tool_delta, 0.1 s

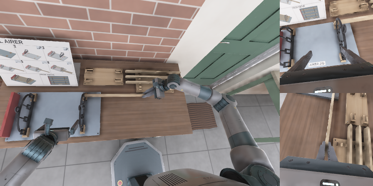R 189 852 325, -48 88 -4, -8 0 100, 11. L -278 794 108, -4 87 50, 100 0 8, 128. Base. Camera 1755, 17 92 37, 98 -18 0

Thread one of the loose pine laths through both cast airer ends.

R547501525500500500489 L500500500 B500500500
